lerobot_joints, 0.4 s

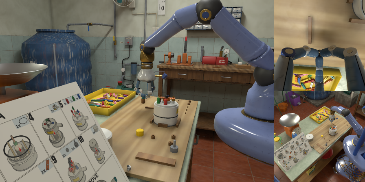R joints -38 43 -39 89 30 58 -93, 564 108 83, 1 0 -100, 10 99 0, 6, tips 0 -11 132, 10 5 132, -10 6 132. Torso joints 488. Base. Camera -24 927 371, 60 -76 -25, -78 -62 1
{"j1.pos": -38.3, "j2.pos": 43.0, "j3.pos": -39.0, "j4.pos": 89.2, "j5.pos": 30.0, "j6.pos": 58.4, "j7.pos": -93.2, "grip.pos": 4, "thumb_x.pos": 0.0, "thumb_y.pos": -10.6, "thumb_z.pos": 132.2, "index_x.pos": 9.9, "index_y.pos": 5.4, "index_z.pos": 132.2, "middle_x.pos": -9.8, "middle_y.pos": 5.6, "middle_z.pos": 132.3, "t1.pos": 488.1, "forward.pos": 0.0, "left.pos": 0.0, "turn_left.pos": 0.0}

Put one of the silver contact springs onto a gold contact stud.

{"j1.pos": -50.4, "j2.pos": 29.6, "j3.pos": -40.0, "j4.pos": 100.2, "j5.pos": 21.3, "j6.pos": 58.6, "j7.pos": -92.0, "grip.pos": 0, "thumb_x.pos": 0.0, "thumb_y.pos": -8.9, "thumb_z.pos": 130.0, "index_x.pos": 6.3, "index_y.pos": 3.8, "index_z.pos": 129.4, "middle_x.pos": -6.3, "middle_y.pos": 3.8, "middle_z.pos": 129.2, "t1.pos": 488.2, "forward.pos": 0.1, "left.pos": -0.2, "turn_left.pos": 0.0}
